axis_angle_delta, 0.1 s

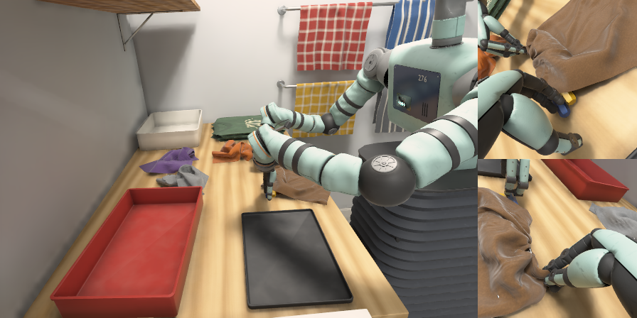R 487 -176 800, -20 30 -93, 84 55 0, 0, tips 12 39 105, 20 46 107, 3 35 103. L 506 19 811, 3 17 -99, 12 98 17, 40, tips 13 -13 105, 18 -67 105, 3 -65 105. Base. Camera 619 715 1258, -4 -90 -43, -100 6 -5

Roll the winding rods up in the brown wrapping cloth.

right position: -0.1 -0.6 0.0; rotation: -0.22 0.90 0.39 0.3; thumb: 0.3 2.3 -1.1; index: -0.4 -2.2 -1.0; middle: 0.1 -0.2 -0.1
left position: 0.0 0.1 -0.5; rotation: 0.99 0.05 0.14 0.7; gripper: 4.1; thumb: 0.0 0.0 0.0; index: -0.2 -0.2 0.0; middle: 0.0 0.0 0.1
base: 0.0 0.0 0.0
